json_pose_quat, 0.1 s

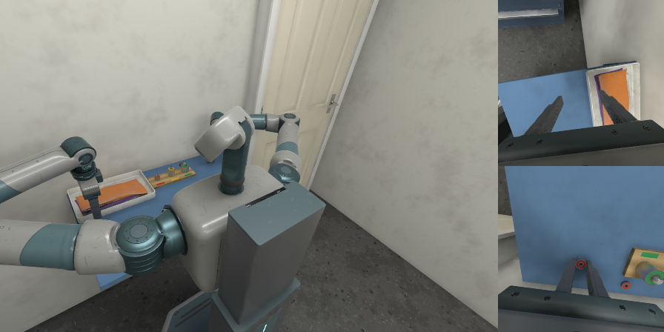R 618 -305 827, 17 0 -99, 0 100 0, 25. L 461 284 912, 17 0 -99, 99 1 17, 90. Base. Camera -339 334 1620, 59 -57 -57, -62 -77 14
{"right": {"position": [0.618, -0.305, 0.827], "rotation": [0.086, 0.000, 0.996, 0.000], "gripper": 0.025}, "left": {"position": [0.461, 0.284, 0.912], "rotation": [0.061, 0.703, 0.706, 0.061], "gripper": 0.090}, "base": [0.000, 0.000, 0.000]}

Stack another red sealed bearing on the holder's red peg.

{"right": {"position": [0.618, -0.290, 0.851], "gripper": 0.019}}
